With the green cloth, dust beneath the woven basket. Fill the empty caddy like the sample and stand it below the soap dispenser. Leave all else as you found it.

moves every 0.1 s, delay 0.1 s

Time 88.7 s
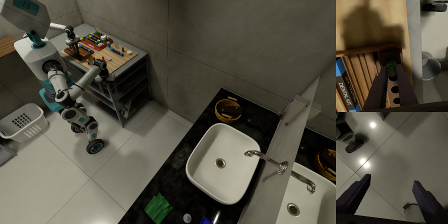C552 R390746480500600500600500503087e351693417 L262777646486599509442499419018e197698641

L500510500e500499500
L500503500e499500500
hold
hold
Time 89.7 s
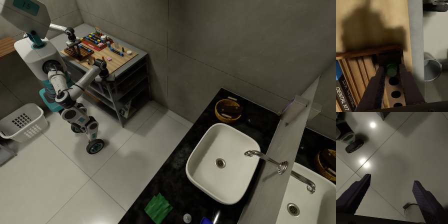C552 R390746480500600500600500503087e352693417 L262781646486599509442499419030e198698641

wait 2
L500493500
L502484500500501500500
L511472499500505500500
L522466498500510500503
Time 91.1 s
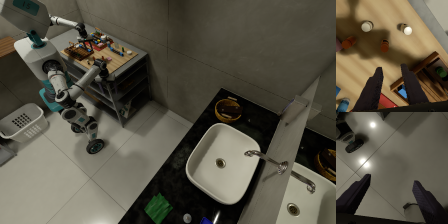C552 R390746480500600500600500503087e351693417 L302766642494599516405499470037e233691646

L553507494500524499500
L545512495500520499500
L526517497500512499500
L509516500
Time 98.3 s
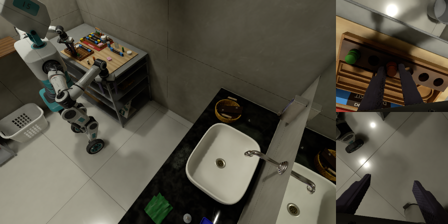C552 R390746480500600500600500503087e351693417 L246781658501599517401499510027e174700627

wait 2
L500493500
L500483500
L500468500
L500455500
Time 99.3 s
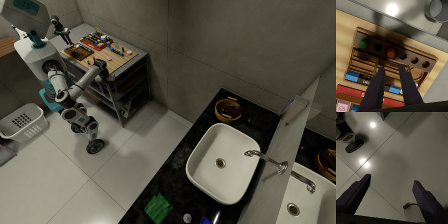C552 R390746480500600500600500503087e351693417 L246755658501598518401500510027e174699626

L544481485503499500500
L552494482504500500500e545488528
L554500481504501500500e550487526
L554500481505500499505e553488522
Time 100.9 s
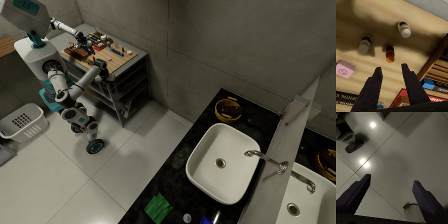C552 R390746480500600500600500503087e351693417 L305772637503594534400500509040e235700646

hold
hold
L500509500
L500518500500501500500
L500522500
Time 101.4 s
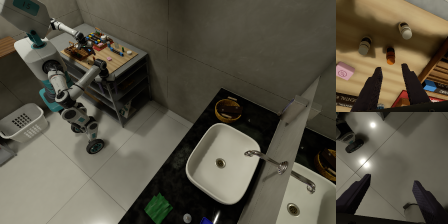C552 R390746480500600500600500503087e351693417 L305774637503594534400500510040e235701646

L500520500
L500512500
hold
hold
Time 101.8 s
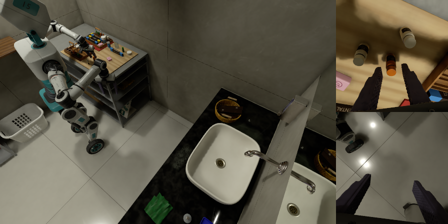C552 R390746480500600500600500503087e351693417 L305782637504594534401500510040e235705646

L500499500500500500476
hold
hold
hold
hold
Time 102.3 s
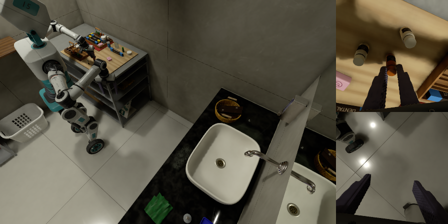C552 R390746480500600500600500503087e351693417 L305782637504594534401500510018e235705646

hold
L500493500
L500483500e499487501
L500468500e499481501
L500455500
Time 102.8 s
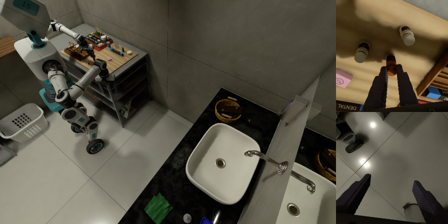C552 R390746480500600500600500503087e352693417 L305778637504594534401500510018e235702646

L500447500
L498445501
L491446504
L481451508
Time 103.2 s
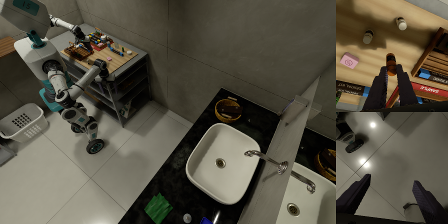C552 R390746480500600500600500503087e351693417 L304756637504594534401500511018e233692646

L467464514
L455479518
L449491521
L448497522500499501500
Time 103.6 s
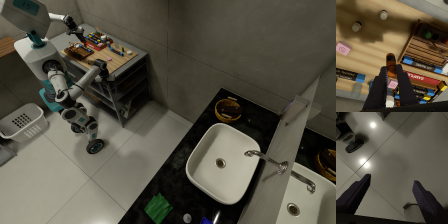C552 R390746480499600500600500503087e351693417 L291740643504594534401501511018e218688645

L448500521
L447501521
L447500521
L447501521
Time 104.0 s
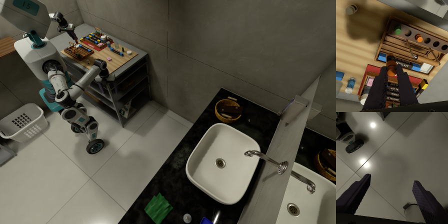C552 R390746480499600500600501503087e351693417 L268739652504594534401500510018e192693639

L448507521
L452515520
L462529516e468513468
L474543511e478511474
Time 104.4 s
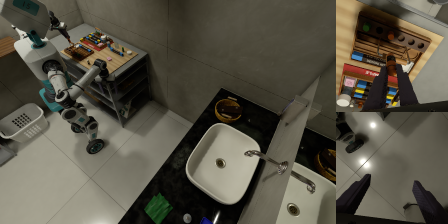C552 R390746480500600500600500503087e351693417 L245743661504594534401500510018e172699624

L486549505e488506484
L496547501e494501492
L500536500
L500523500
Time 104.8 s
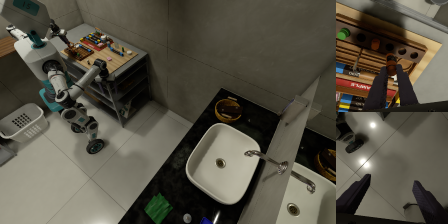C552 R390746480500600500600500503087e351693417 L238763665503594534400500510018e165702617

L500510499
hold
hold
hold
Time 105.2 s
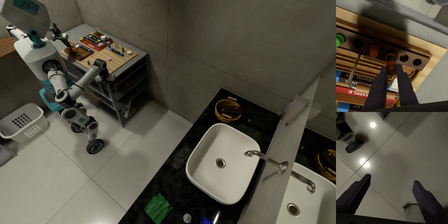C552 R390746480500600500600500503087e351693417 L238769664503594534400500510018e165701617

L500503500
L501507500
L501509500
L500510500
L499513500
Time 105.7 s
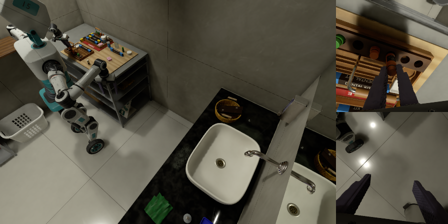C552 R390746480500600500600500503087e351693417 L238771664503594534400500510018e165701617

L500516500
L500517500
L500516500
L500510500
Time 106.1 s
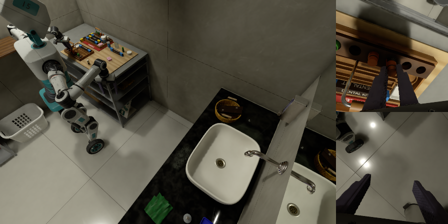C552 R390746480500600500600500503087e351693417 L238778664503594534400500510018e166701618

hold
hold
L500500500500500500512
hold
hold
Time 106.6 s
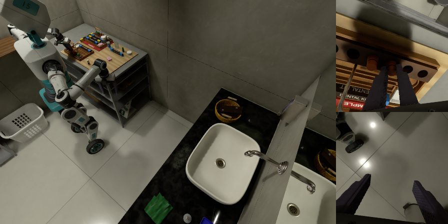C552 R390746480500600500600500503087e351693417 L238780664503594534400500510018e166701618

hold
hold
L500500500
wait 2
L500492500
L500481500
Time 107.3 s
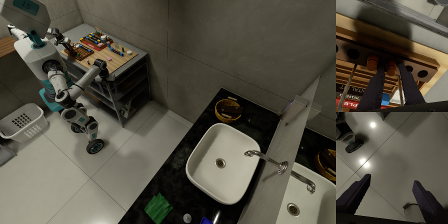C552 R390746480500600500600500503087e351693417 L238781664503594534400500510030e166701618

L500465500
L500452500e499504497
L501444500e502504502
L504444498499500501503e507502509
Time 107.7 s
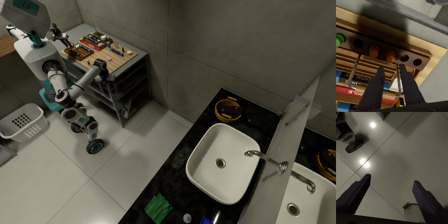C552 R390746480500600500600500503087e351693417 L238766664503594534400500510030e165701617

L518455490498500501500e517496521
L534470481497500500504
L545486474496500500500
L550497469496500501500
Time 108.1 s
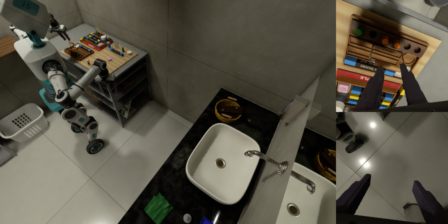C552 R390746480500600500600500502087e351693417 L245747660503595532400500510034e172700624

L551500467496500501500
L550500466495500500504
L549501464495500500500
L547501462495500500500
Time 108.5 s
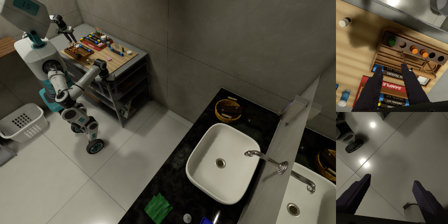C552 R390746480500600500600500503087e352693417 L267746646502597526400499510038e193693639

L546501461495500499500
L544504462495500499500e553490508
L534521470
L522540481498500499503
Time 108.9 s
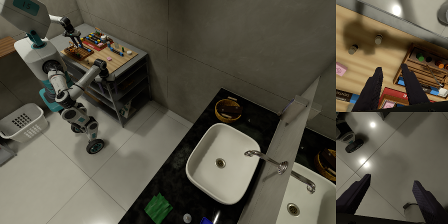C552 R390746480500600500600500503087e352693417 L288747629501598519400499509038e218688645

L510551491
L502551498
L499539500
L499525500
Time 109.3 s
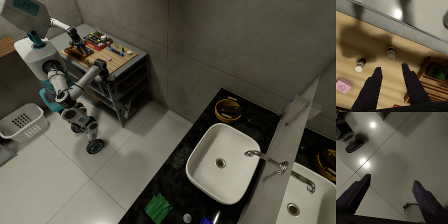C552 R390746480500600500600500503087e352693417 L293766623501598517400500509041e226696647

L500512500
hold
hold
L500508501
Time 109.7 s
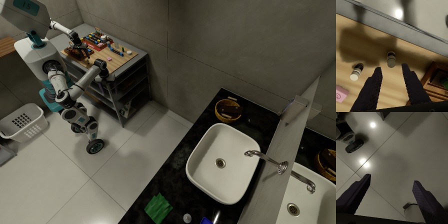C552 R390746480500600500600500503087e352693417 L293773623502598517400500509041e226699647

L501517501500501500500
L500521500e502505500
L500519500
L500512500
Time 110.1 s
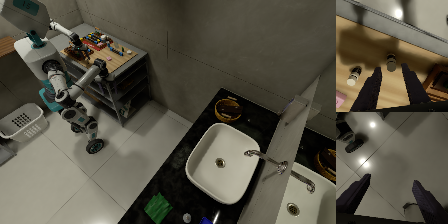C552 R390746480500600500600500502087e351693417 L294779623502598517401500510041e227701647

L500504500
hold
L500499500500500500475
hold
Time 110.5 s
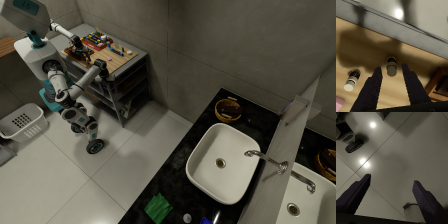C552 R390746480500600500600500503087e351693417 L293782623502598517401500510041e227702647

hold
hold
hold
hold
L500493500
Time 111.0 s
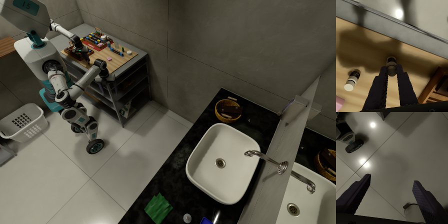C552 R390746480500600500600500503087e351693417 L294782623502598517401500510018e227702647

L500483500
L499468501
L497456502500499501500
L489452508500497501500
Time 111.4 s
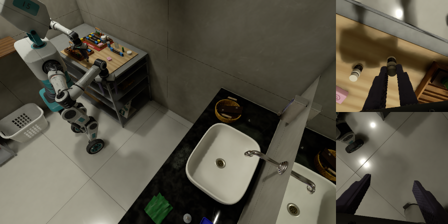C552 R390746480500600500600500503087e351693417 L293772624502598517401500510018e226699647

L478455516500495500500
L466469524499493500500
L458484530500492500500
L454495533500491501500
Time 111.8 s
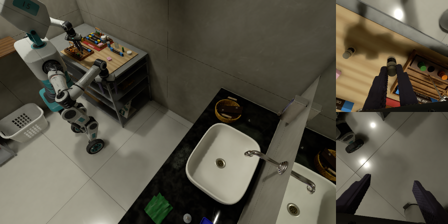C552 R390746480500600500600500503087e351693417 L282755632501599517400500502018e213693645

L453499534500490501500
L453500534500490501500
L453500534501490500500
L453500534501490500500
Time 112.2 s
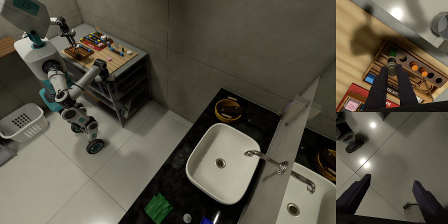C552 R390746480500600500600500503087e351693417 L261755647498599516401500487018e190696638

L453500533500490501500
L454501533500490501500
L454501533501490501500
L454503533501490501500e481506481
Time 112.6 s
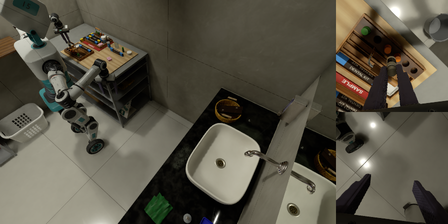C552 R390746480500600500600500503087e351693417 L241755662496599516404500472018e175699627

Re501503499 L456509532501491500500e485507484
L464522526500493500500
L475531518500495501500
L486530509501497501500
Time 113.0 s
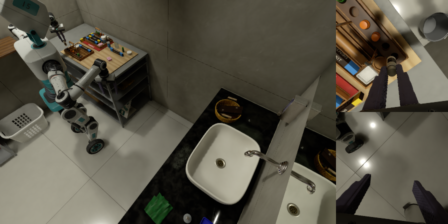C552 R390746480500600500600500502087e352694417 L223762674494599515408500460018e167701620

L496521503
L500510500
hold
hold
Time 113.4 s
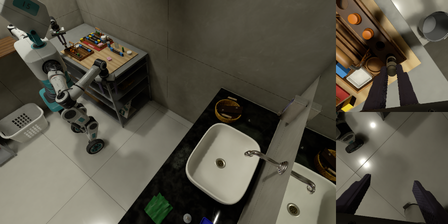C552 R390746480500600500600500503087e352694417 L221769676493598516409500459018e166701619

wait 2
L501503500
L502507500499500500500
L501509501
L500510500
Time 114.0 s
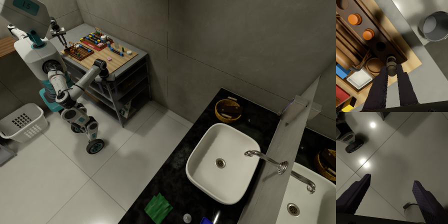C552 R390746480500600500600500503087e352694417 L221771676493599515409500459018e167701619

L500513500
L500516500
L500517500
L500516500
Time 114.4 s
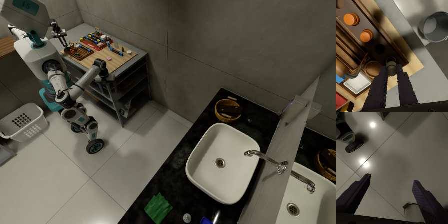C552 R390746480500600500600500503087e352694417 L221776676493599515409500459018e167701620

L500510500
hold
hold
L500501500500500500512
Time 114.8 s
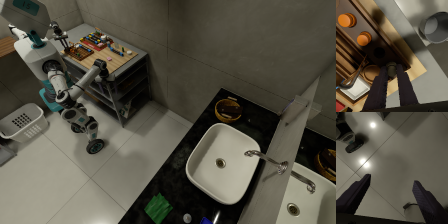C552 R390746480500600500600500503087e352694417 L221781676493599515409500459018e168700620

hold
hold
hold
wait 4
L500492500
